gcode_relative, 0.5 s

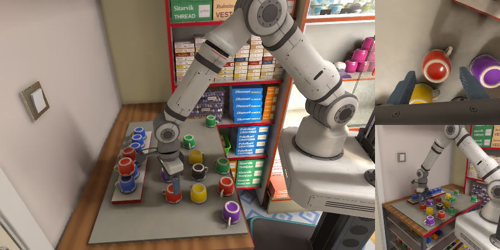R 548 207 887, 0 0 -100, 63 -78 1, 68. Base. Camera 366 706 1441, 20 -83 -53, -98 -21 -4

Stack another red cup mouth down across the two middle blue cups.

G91 G1 X-0.8 Y0.4 Z-8.9
